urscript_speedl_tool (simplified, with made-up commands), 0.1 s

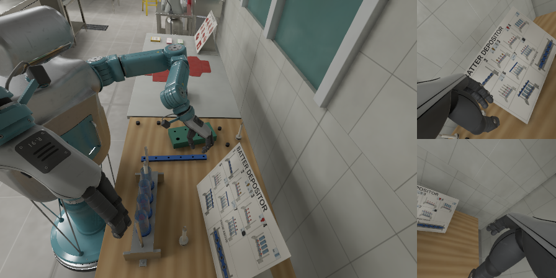R -141 314 168, 0 100 0, 91 0 -41, 96, tips 15 -12 123, 21 106 124, 4 106 125. L 30 614 594, -1 100 0, -98 -1 18, 27, tips 15 -26 124, 24 -68 126, 7 -68 126. Base. Camera 856, 8 69 72, 99 -11 0

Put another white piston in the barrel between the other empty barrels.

right: speedl(in_tool([0.000, 0.000, 0.000, 0.00, 0.00, 0.00]), a=5)
right: rq_move(0)
right: set_thumb([0.000, 0.000, 0.000])
right: set_index([0.000, 0.000, 0.000])
right: set_middle([0.000, 0.000, 0.000])
left: speedl(in_tool([-0.153, -0.133, 0.086, 0.00, 0.00, 0.00]), a=5)
left: rq_move(183)
left: set_thumb([0.000, 0.000, 0.000])
left: set_index([0.000, 0.000, 0.000])
left: set_middle([0.000, 0.000, 0.000])
set_base([0.000, 0.000, 0.00])
